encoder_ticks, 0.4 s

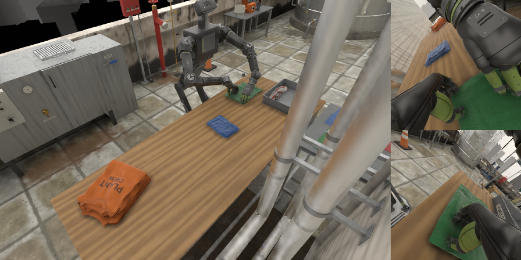R joints 52 35 -77 95 86 -52 -45, 408 -31 23, 0 5 -100, -5 100 5, 35, tips 15 22 124, 21 72 126, 4 72 125, -12 72 122, -28 75 110. L joints 73 8 -98 49 118 -48 -62, 551 -33 27, -1 0 -100, -6 100 0, 35, tips 15 -22 125, 21 -72 125, 4 -72 125, -13 -72 122, -27 -75 110. Torso joints 463. Base. Camera 1367 -1367 1113, -54 49 -68, 70 71 -4
2645,2441,1171,3127,3024,1460,1533,35,15,22,124,21,72,126,4,72,125,-12,72,122,-28,75,110,2874,2141,927,2600,3396,1506,1341,35,15,-22,125,21,-72,125,4,-72,125,-13,-72,122,-27,-75,110,463,0,0,2048

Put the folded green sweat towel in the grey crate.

2639,2436,1170,3116,3025,1463,1523,35,14,22,124,21,72,126,4,72,125,-12,72,122,-28,75,110,2864,2136,932,2585,3396,1505,1329,35,15,-22,125,21,-72,125,4,-72,125,-13,-72,122,-27,-75,110,463,0,0,2048
